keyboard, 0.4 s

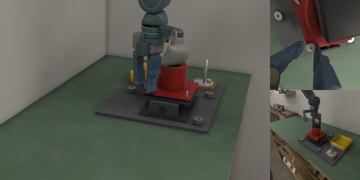R 57 401 1063, 0 100 0, 64 0 -77, 35. Camera 488, 1 36 93, 100 -4 0

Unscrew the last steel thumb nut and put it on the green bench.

> a12 w3 e44
